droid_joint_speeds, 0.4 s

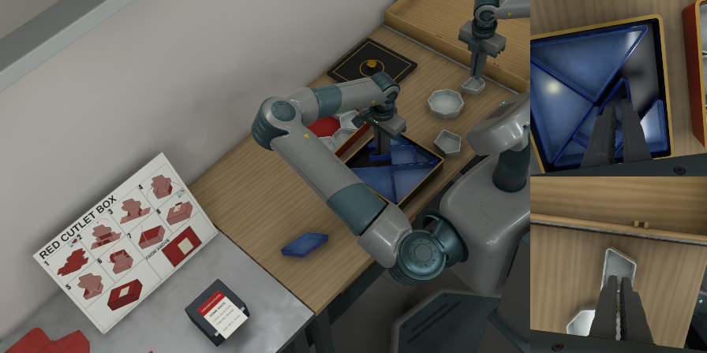R joints 119 68 -122 114 -82 82 124, 514 -426 952, 0 0 -100, -99 -14 0, 5. L joints 112 13 -110 114 -76 68 14, 475 -16 952, 0 0 -100, 99 15 0, 9. Torso joints 662. Base. Camera -387 722 2419, 55 -23 -80, -56 -81 -15

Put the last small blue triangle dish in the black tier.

[0.00, 0.00, 0.00, 0.00, 0.00, 0.00, 0.00, 0.94, 0.00, 0.00, 0.00, 0.00, 0.00, 0.00, 0.00, 0.90, 0.000, 0.000, 0.000, 0.000]
